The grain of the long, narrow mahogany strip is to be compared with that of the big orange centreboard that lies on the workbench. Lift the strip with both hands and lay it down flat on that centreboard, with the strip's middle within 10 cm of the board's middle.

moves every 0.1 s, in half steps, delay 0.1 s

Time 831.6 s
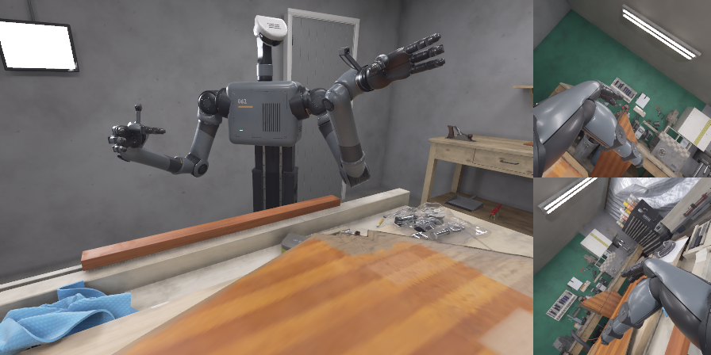C517 R415525435584495446446497416096t517487622i529606624m506607625r482607621e419578549 L570483400475502403409534524096t517513622i529394624m506393625r482393621e580571489

hold
R502504498499500506500 L494508499502500498500
R503510493502502516500 L485520497507500494500
R502518489501502524500 L473534498512500491500
R503524485503502532500 L465544498514500489500
R504530483504502538500 L461552499516500488500e506504519
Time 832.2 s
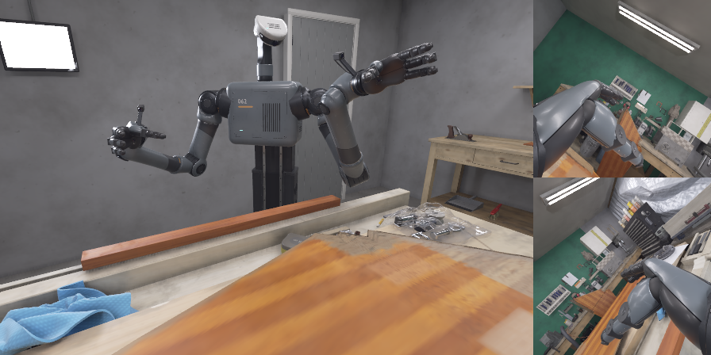C517 R416529433583510445446489417096t517487622i529606624m506607625r482607621e416576549 L565490399475511404411537527096t517513622i529394623m506393625r482393621e580572491

R504532483504500538500 L461554501518500488500e508502519
R503534485504500538500 L460556503518502488500e506502519
R503534485504500538500 L458556503518504490500e502504518
R502536483506498538500 L458558505520504489500e502504516
R500536484506496538500 L457558508520506489500e502504516
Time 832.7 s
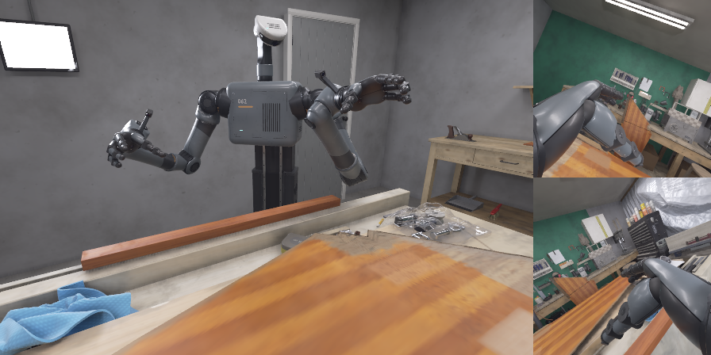C517 R416539428574540446453474416096t517487622i529606624m506607625r482607621e409573548 L554506400476529407416541535096t517513622i529394623m506393625r482393621e581573496

R498538484506496538500 L456560512518506490500e504504518
R501538485506496538500 L456560514518506490500e502504518
R501538485508494537500 L455560516518508490500e502502516
R499538486508494537500 L453562519521510491500e500502516
R496538484506492538500e468476493 L451562521521510491500e500502516
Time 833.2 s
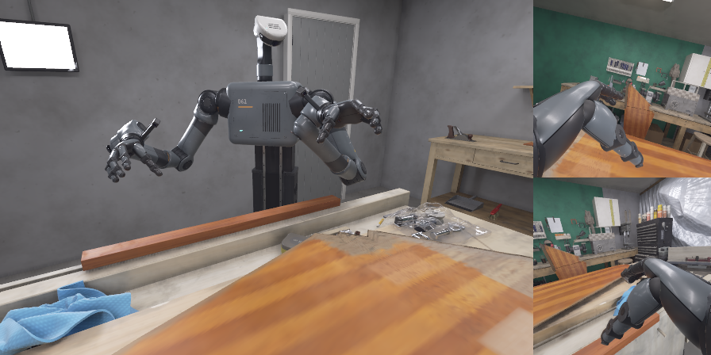C517 R416551424558567453468465412096t517487622i529606623m506607625r482607621e402569546 L541523404474547416422542547096t517513622i529394623m506393625r482393621e582574501

R498536484506492538500e445454500 L452560523521510491500e500502516
R498534484506490538500e423430503 L450562526519512492500e500502516
R496536484506490538500e420418500 L449562528519512492500
R496534482506490536500e428412490 L450562532518514490500
R496534480506488536500e438410481 L450562534520514489500
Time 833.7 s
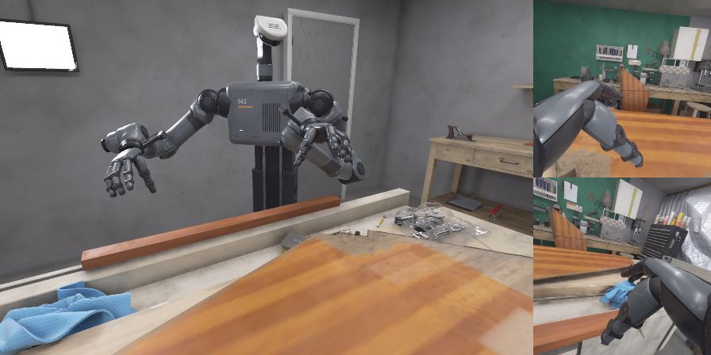C517 R414562420534586462489463408096t517487622i529606623m506607625r482607621e384551545 L527541412470563428432539562096t517513622i529394623m506393625r482393621e582575506

R496532480506486536500e449410473 L451562536521514491500
R496530480504486534500e460412466 L449562538519516492500
R497528478504486534500e466412460 L448562543519518492500
R497528478504486534500e475412454 L451558546519518492500
R497526476504486534500e485418450 L449558548519518492500
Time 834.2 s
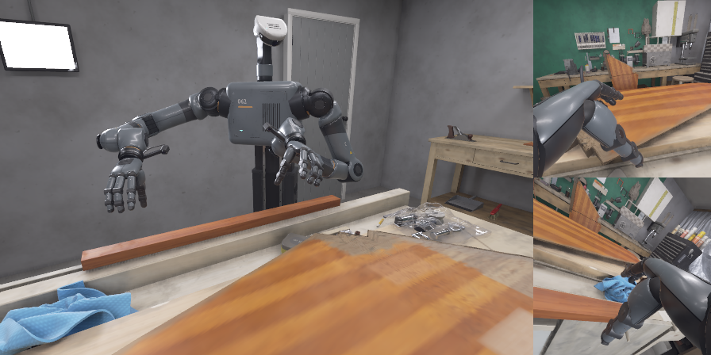C517 R412570415509594468513467406096t517487622i529606623m506607625r482607621e374527535 L513558423467577445445532577096t517513622i529394623m506393625r482393621e581575510

R496526474504484534500e494426446 L450558550517518492500
R498526474502482534500e501430442 L451558554517518492500
R498524472502482534500e508430437 L451558556519520492500
R498522472501484533500e513438440 L453556556517520492500
R500518471500484529500e518448443 L459550552514520491500e502496510
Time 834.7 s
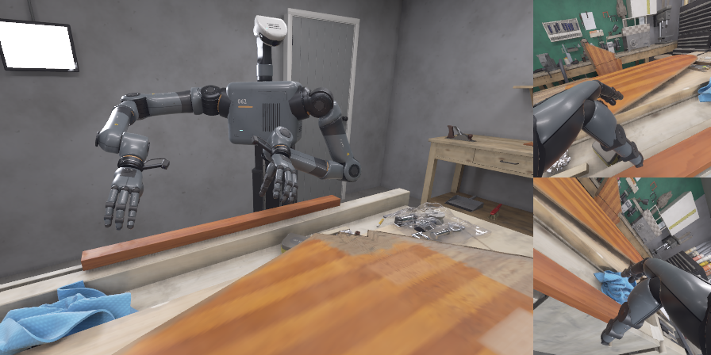C517 R410577407484594469536476410096t517487622i529606623m506607625r482607621e375508519 L499574439466586463461523589096t517513622i529394623m506393625r482393621e581576514

R502514475499486525500e518460453 L465540547513518493500e499502506
R501510479501488520500e516472463 L473532537511514495500
R501506487501492512500e511484477 L483518522505508497500
Re504494491 L492508510
hold
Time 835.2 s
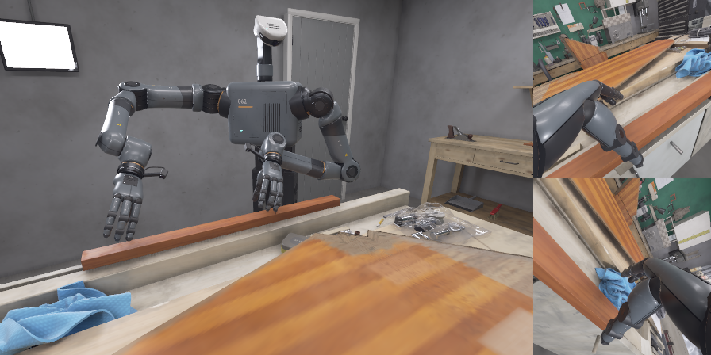C517 R410579402473590467547483414096t517487622i529606623m506607625r482607621e378502511 L493581447467590472472518594096t517513622i529394623m506393625r482393621e580576516

hold
R500506502 L502504500m500501500r500501500
R499536504500502500500t500506502i499494501m500494500r501494500e506502488 L502532500502500500500t500495502i499506501m500506500r501506500
R497568507t500511502i499489501m500488500r501488500e511506477 L502562500t500489502i499511501m500512500r501512500
R497566505t500512501i499489501m500488500r501488500e511510477 L502560500502502500500i499511501m500512500r501512500
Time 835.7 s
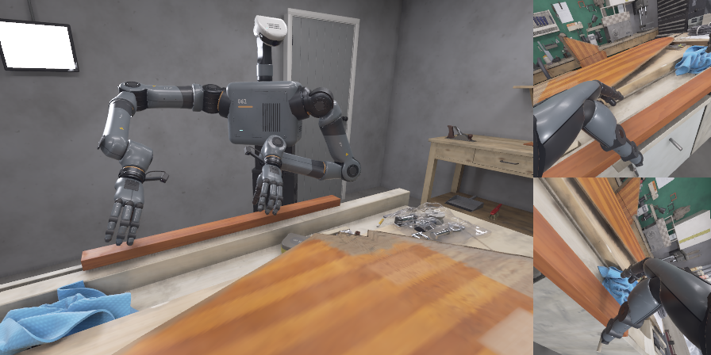C517 R409587403472590467547483413091t517493624i528599625m506601625r483600621e379503508 L493588447467591473472518594091t517508623i528401625m506399625r483400621e582575517

R498546502500500498500t500512500i499488500m500488500r501489500e508510482 L502542500t500489500i499512500m500512500r501512500
R500524502t500510500i499488500m500488500r501488500 L500524500t500490500i499512500m500512500r501512500
R500510502t500511500i499489500m500488500r501488500 L500510500t500490500i499511500m500512500r501512500
Rt500513500i499489500m500488500r501488500 Lt500489500i499511500m500512500r501512500
Rt500511500i499488500m500488500r501488500 Lt500490500i499512500m500512500r501512500
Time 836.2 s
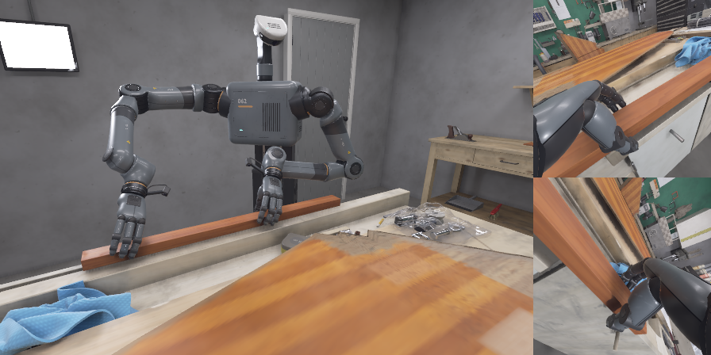C517 R409594404473590467546482413054t517511624i527581625m506582625r484581621e380504506 L493594447467591474473517595056t517491624i527419625m506419625r484419621e584574518

Rt500510500i499490500m500489500r501490500 Lt500491500i499511500m500511500r501510500
R500500500t500499500m500503500r500495500 Lt500501500i500498500m500505500r500505500
Rt501509499i500496499m500498499r500499500 Lt500497499i500504499m500500499r500504500
Rt502521496i499490498m500495498r500498499 Lt501484498i499510498m500502499
Rt502531492i499485496m500490497r500496499 Lt501473495i499517497m500505498
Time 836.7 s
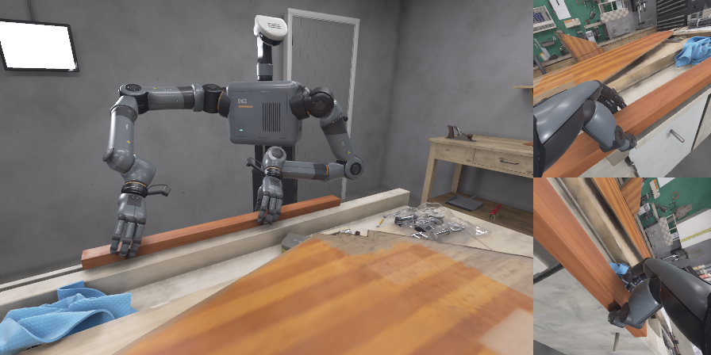C517 R409594403473590467547482413044t517516624i526575625m506577624r485574621e380504506 L494594447467591474473517595045t517487624i526423625m506427624r485430621e584574518

Rt502529493i499484496m500492498 Lt502471494i499519496m500507498
R500486500t502530492i498481495m500488497 L500484500t502470493i498522495m500510498r500501500
R500458500e505456495 L502458498r500503500
R505428493500502500500m500489498e507438496 L509428486498502500500t502470493
R513410485500506500500t503531492e509442496 L522410470500506500500
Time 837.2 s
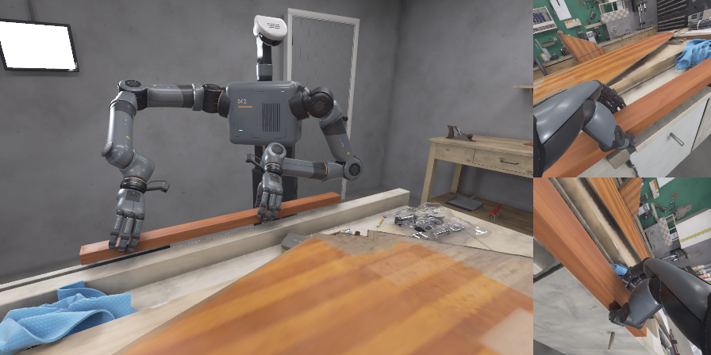C517 R409586403473590467546482413042t517516624i526574625m506576624r485573621e381497506 L494587445467591474473517595043t517486624i526424625m506429624r486432621e583575516

R521416477500510500500e512454491 L534412449500512500500r500505499
R527432467500514500500 L543432429498516500500
R532452460500516500500t502530492i499482496 L550452415498516498500
R535468457500516500500 L553466408498518498500
R538478459500516498500t502529493i499483496m500490498 L554476406498518500500
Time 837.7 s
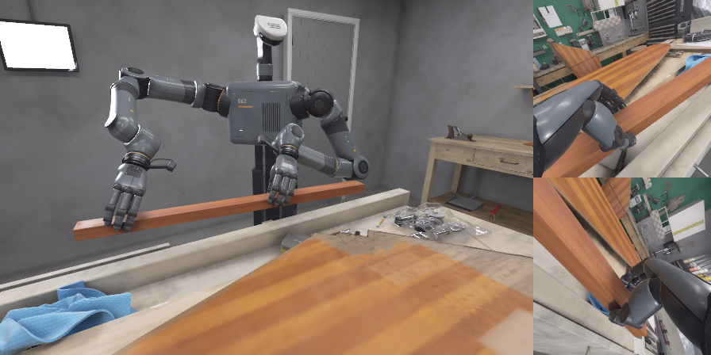C517 R416570394469590471535482408042t517516624i526574625m506575625r485573621e386491500 L506571426464591479485517597043t517486624i526424625m506429624r486434621e588571505

R540484460500518498500 L554484406498518500500
R542488460500518500500t502528493i499484496r500498500 L554488406498518498500t502468492r500502499
R544494459498516500500t503527494i499485497m500491498 L556492403498518498500
R546498459498516498500t503526494 L556496401498518500500
R548500460500518498500t503525495i499486497 L554500402496518501500
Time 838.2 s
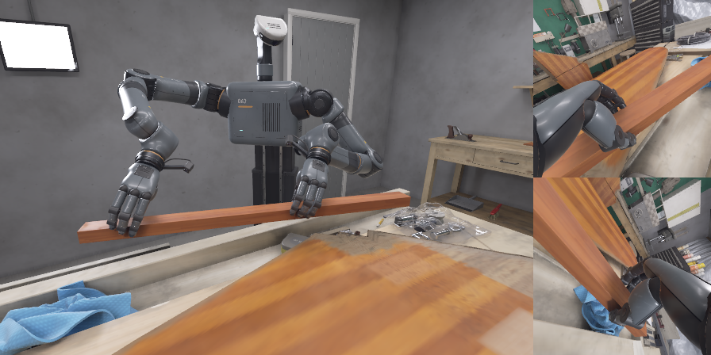C517 R427568383465590475519481404042t517516624i526574625m506576625r485573621e396494488 L521569400461591485502517599043t517486624i526424625m506429624r486434621e596563495

R549502462500518500500m500492498 L552502404496518501500t502469493i498520496r500503499
R553504461498516500500t503524495 L554502402498518500500
R553506461498516498500i499487497 L554504402498516498500
R555510461500516498500 L554508402498516498500t501471494i499519496m500507498r500502500
R555514463500516498500t503526494i499486497 L552510404498518500500t501472494i499518496
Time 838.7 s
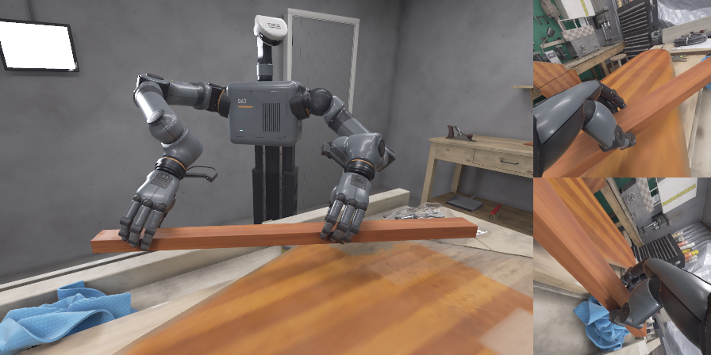C517 R439570372461590481503481402042t517516624i526574625m506575625r485573621e413499476 L535571374459591491517518597043t517486624i526425625m506429624r486434621e598553481

R557516462498518500500 L552512402498518500500t501473494
R557520462498516500500t503527493i499485496m500491497 L551516407498516498500t501474494i499517496
R552524466498514498500 L547522416498516498500
R541528474500512498500 L534526435498512500500t502473494
R527532484500508500500t503530493i499484497m500491498 L523530456498508498500t502470494i499518496
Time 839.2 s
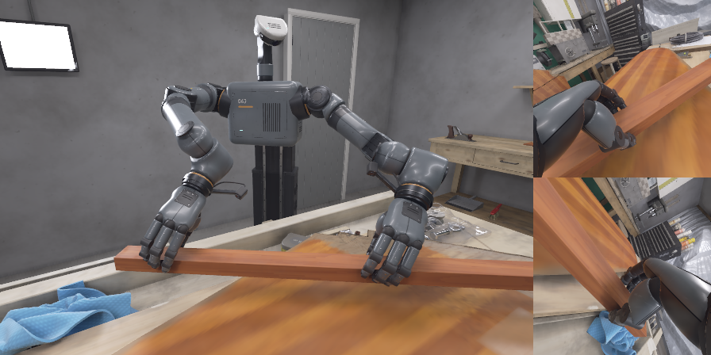C517 R453577363459590487488481403042t517516624i526573625m506575624r485572621e437509469 L547576350457590496531519593043t517486624i526425625m506429624r486434621e590544463

R515526493498504500500t503531492i499484496r500498500 L511524477498506498500t502468493i499519496
R506510499 L503510493
Rt503530493
Rt503529493 Lt502470493m500508497
Ri499485496
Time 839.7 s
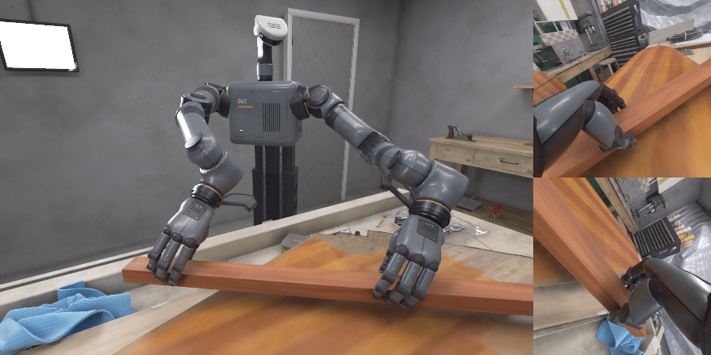C517 R455580361458590487487480403042t517516624i526573625m506575625r485572621e444512469 L549580347458590496533519592043t517486624i526425625m506429624r486434621e586544460

R500502502t503528494 L500500502
R500506502t503527494i499486497m500492498 L500504502
R500508502 L498508502
R501508504t502528494 L498508502
R501510504 L498508502
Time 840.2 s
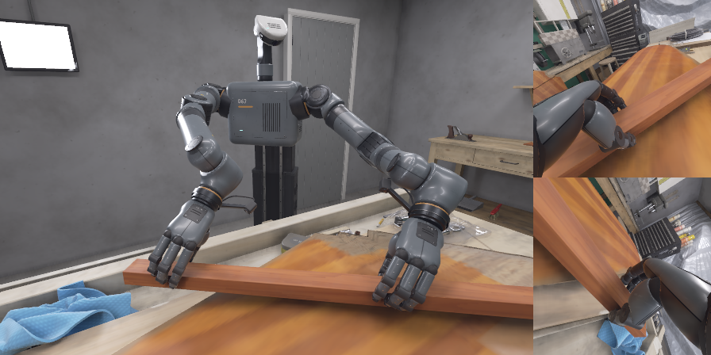C517 R455582361458590487487480403042t517516624i526573625m506575625r485572621e444514469 L549582347458590496533519592043t517486624i526425625m506429624r486434621e586544460

R500510502 L498506502
R500508500 L498506502
R500508502 L498508502
R500508502 L499508504
R500508502 L499508504
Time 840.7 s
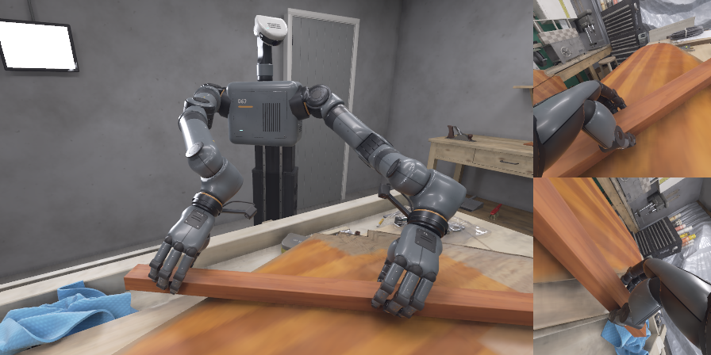C517 R455585361458590487487480403042t517516624i526573625m506575625r485572621e446516470 L549585347458590496533519592043t517486624i526425625m506429624r486434621e585545460

R501510504t503526494 L500508502
R500498502 L500496502
hold
hold
hold
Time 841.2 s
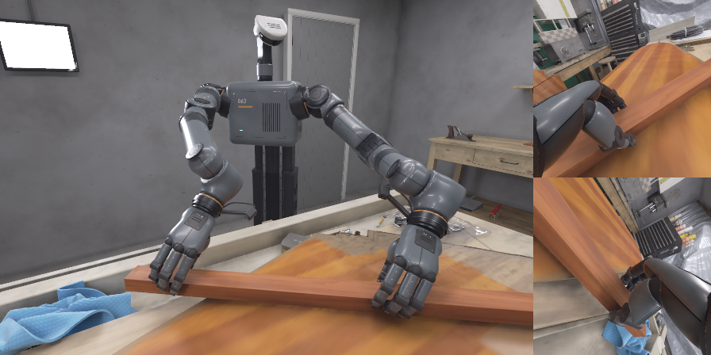C517 R455586361458590487487480403042t517516624i526574625m506575625r485572621e447516470 L549585347458591496533519592043t517486624i526425625m506429624r486433621e585545460

hold
hold
Rt501520496i499489498m500494498r500499500 L498500502500500500500t502478496i499514497m500506498r500502499
R500500502t500507499i500496499m500498499 Lt501492499i500505499m500502499r500501500
R500498502t500499500i500501500m500501500r500501500 L498498502t500501500i500499500m500499500r500499500
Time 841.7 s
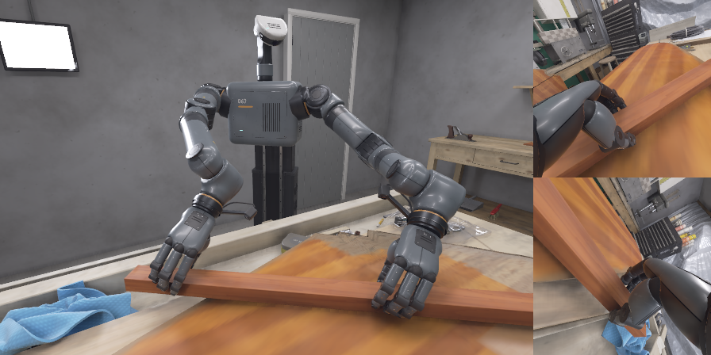C517 R455585361458590487487480403043t517515624i526574625m506576625r485573621e447516470 L549585347458591496533519593044t517487624i526424625m506429624r486433621e585545460

R500496502t500499500i500501500m500501500 L498494502t500501500i500499500m500499500r500498500
R500484502t500499500i500502500m500502500r500503500 L498484502t500501500i500498500m500498500r500498500
R498470502500500498500t500498500i500502500m500502500r500503500 L500472502t500501500i500498500m500498500r500497500
R497444505496494493500t500495500i501506500m500505500r499508500 L501446506495494495500t500504500i500495500m500493500r499493500
R496424511493490487500t500491500i501511500m500510500r499512500 L499426513491488490500t500508500i501491500m500488501r499488500
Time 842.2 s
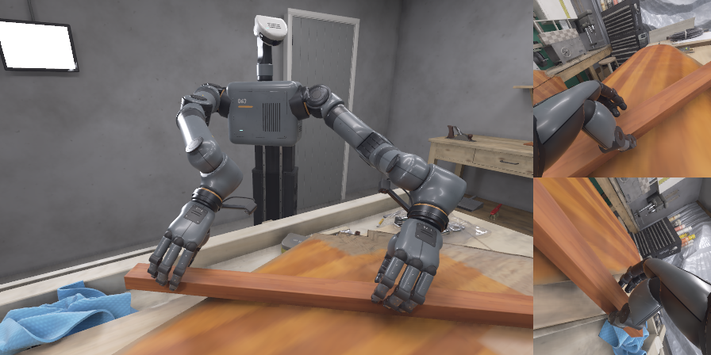C517 R455579362461591485488479403050t517512624i526578625m506579625r485577621e440511469 L549578348459591494532520593051t517490624i527420625m506425624r485429621e588544461

R489424525490486482500t500488500i501514500m500514500r499515500 L498428529488482484500t500511500i501487500m500484501r498483500
R486436540486482476500t500490500i501512500m500512500r499513500 L499440541486478483500t500511500i501487500m500484500r499484501
R486454556486480474500 L500458555484476483500t500507500i501491499r499485500
R487468569486480476500 L500470566484476483500r499491499
R486478575487482478500 L502482571486478485500
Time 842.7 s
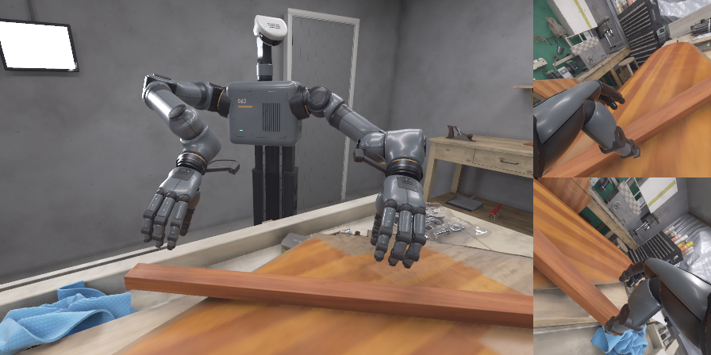C517 R453564373482593469499468405078t517499624i528594625m506594625r483594621e410496478 L550564359477594475516529594082t517503624i528404625m506405625r483405622e599546474

R486488575489484480500 L504490571489482486500m500499500
R488496564493488485500 L505496560491486490500
R490500547495492489500 L504500544494490493500
R497500523 L503502522
R499502506
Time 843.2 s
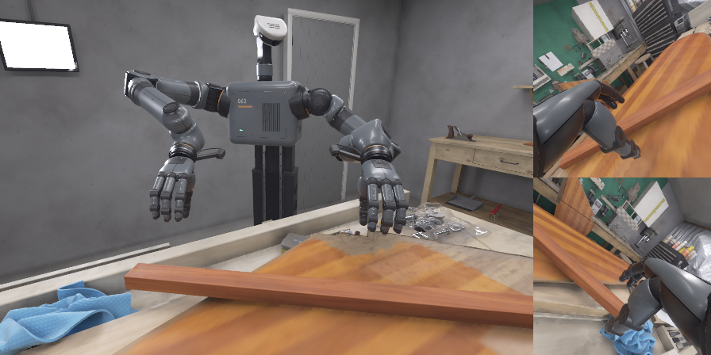C517 R451562388497592461503462408079t517499624i528594625m506594625r483594621e395494489 L551562372488593466508535593083t517503624i528404624m506404625r483404621e603551486

L503504497500500498500
L502502498
hold
hold
hold
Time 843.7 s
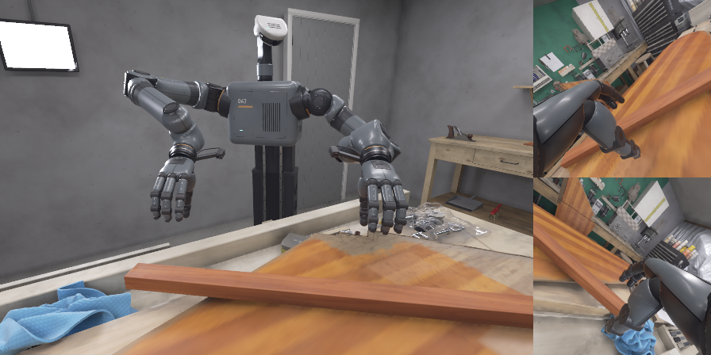C517 R451563388497592462503462408079t517499624i528594625m506594625r483594621e395494489 L551562372489593466508535593083t517503624i528404624m506404625r483404621e603551486

hold
hold
hold
hold
hold
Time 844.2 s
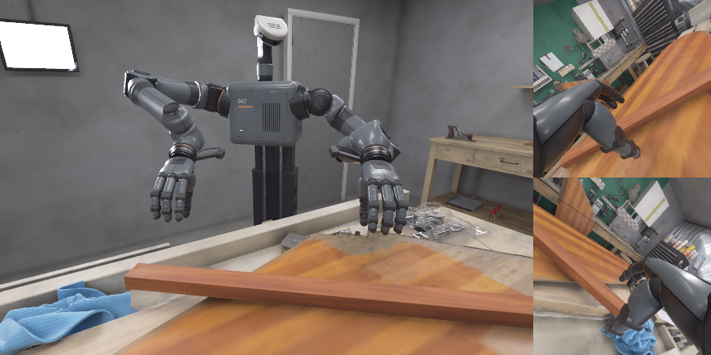C517 R451563387497592462503462408079t517499624i528594625m506594625r483594621e395494489 L551562372489593466508535593083t517503624i528404624m506404625r483404621e603551486

hold
hold
hold
hold
hold
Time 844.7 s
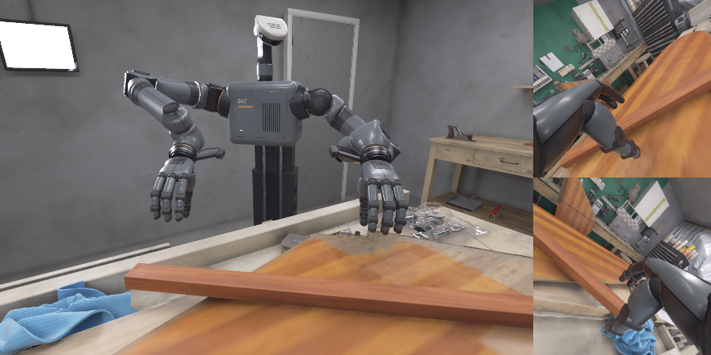C517 R451563387497592462503462408079t517499624i528594625m506594625r483594621e395494489 L551562372489593466508535593083t517503624i528404624m506404625r483404621e603551486

hold
hold
hold
hold
hold
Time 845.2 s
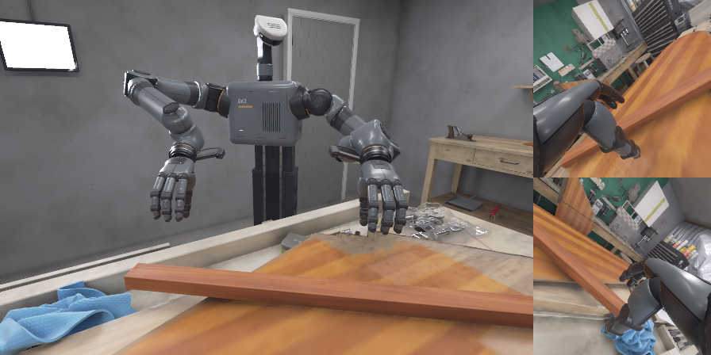C517 R451563387497592462503462408079t517499624i528594625m506594625r483594621e395494489 L551562372489593466508535593083t517503624i528404624m506404625r483404621e603551486

done
